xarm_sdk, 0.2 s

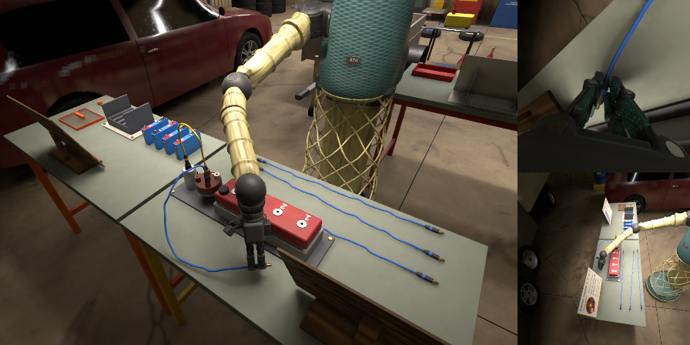R 1025 -94 66, 29 16 -94, -83 -44 -33, 14. Camera 1478 141 815, -71 -33 -63, -40 92 -4
arm.set_servo_cartesian([1025.2, -94.2, 65.9, -160.5, 0.1, -61.9])
arm.set_gripper_position(103)

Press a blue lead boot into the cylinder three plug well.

arm.set_servo_cartesian([1025.0, -93.9, 68.2, -160.2, -0.4, -61.7])
arm.set_gripper_position(0)
